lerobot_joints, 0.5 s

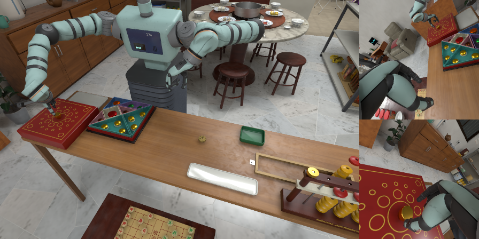R joints 102 48 -111 65 -115 124 -54, 546 -313 103, 0 0 -100, -76 -65 0, 28, tips 12 11 105, 13 67 106, 5 36 62. L joints 70 100 -42 113 140 -74 1, 457 294 302, 0 0 -100, -61 80 0, 23, tips 13 -14 104, 12 -65 105, 5 -36 62. Torso joints 198. Base. Camera 1030 500 727, -68 -23 -70, -32 95 -1
{"right_j1.pos": 101.6, "right_j2.pos": 48.1, "right_j3.pos": -110.9, "right_j4.pos": 64.5, "right_j5.pos": -114.7, "right_j6.pos": 124.2, "right_j7.pos": -53.7, "right_grip.pos": 35, "right_thumb_x.pos": 12.5, "right_thumb_y.pos": 11.1, "right_thumb_z.pos": 104.8, "right_index_x.pos": 12.8, "right_index_y.pos": 66.7, "right_index_z.pos": 105.6, "right_middle_x.pos": 4.9, "right_middle_y.pos": 36.5, "right_middle_z.pos": 62.2, "left_j1.pos": 69.6, "left_j2.pos": 100.3, "left_j3.pos": -42.4, "left_j4.pos": 113.2, "left_j5.pos": 140.2, "left_j6.pos": -73.6, "left_j7.pos": 1.2, "left_grip.pos": 29, "left_thumb_x.pos": 12.8, "left_thumb_y.pos": -14.5, "left_thumb_z.pos": 104.5, "left_index_x.pos": 12.4, "left_index_y.pos": -64.6, "left_index_z.pos": 105.0, "left_middle_x.pos": 5.1, "left_middle_y.pos": -36.4, "left_middle_z.pos": 62.0, "t1.pos": 197.5, "forward.pos": 0.0, "left.pos": 0.0, "turn_left.pos": 0.0}

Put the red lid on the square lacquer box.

{"right_j1.pos": 98.2, "right_j2.pos": 46.8, "right_j3.pos": -109.6, "right_j4.pos": 63.7, "right_j5.pos": -115.0, "right_j6.pos": 120.9, "right_j7.pos": -50.5, "right_grip.pos": 35, "right_thumb_x.pos": 12.4, "right_thumb_y.pos": 11.4, "right_thumb_z.pos": 104.8, "right_index_x.pos": 12.8, "right_index_y.pos": 66.8, "right_index_z.pos": 105.6, "right_middle_x.pos": 4.8, "right_middle_y.pos": 36.5, "right_middle_z.pos": 62.3, "left_j1.pos": 69.6, "left_j2.pos": 100.3, "left_j3.pos": -42.4, "left_j4.pos": 113.2, "left_j5.pos": 140.2, "left_j6.pos": -73.6, "left_j7.pos": 1.3, "left_grip.pos": 29, "left_thumb_x.pos": 12.7, "left_thumb_y.pos": -14.2, "left_thumb_z.pos": 104.5, "left_index_x.pos": 12.3, "left_index_y.pos": -64.6, "left_index_z.pos": 104.9, "left_middle_x.pos": 4.8, "left_middle_y.pos": -36.4, "left_middle_z.pos": 62.0, "t1.pos": 197.5, "forward.pos": 0.0, "left.pos": 0.0, "turn_left.pos": 0.0}
